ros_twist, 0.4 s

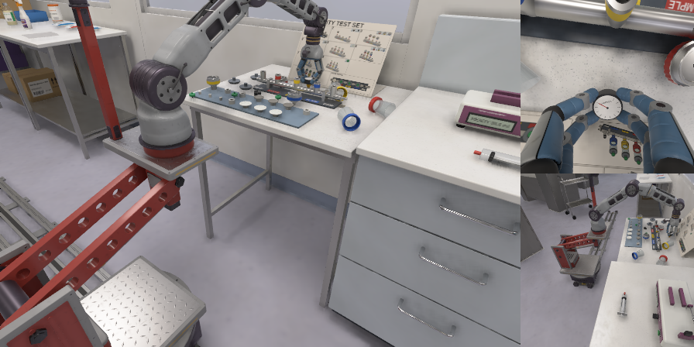R 1009 -116 904, 0 1 -100, -14 99 1, 24, tips 19 -20 146, 18 21 146, -18 20 146, -18 -19 146. Base. Camera -240 -769 1316, 67 50 -55, 60 -80 0

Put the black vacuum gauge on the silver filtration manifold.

twist: {linear: {x: -0.012, y: 0.021, z: 0.042}, angular: {x: 0.00, y: 0.00, z: 0.33}}
gripper: {position: 0.009}
thumb: {thumb_x: 0.000, thumb_y: 0.000, thumb_z: 0.000}
index: {index_x: 0.000, index_y: 0.000, index_z: 0.000}
middle: {middle_x: 0.000, middle_y: 0.000, middle_z: 0.000}
ring: {ring_x: 0.000, ring_y: 0.000, ring_z: 0.000}
cmd_vel: {linear: {x: 0.000, y: 0.000}, angular: {z: 0.000}}
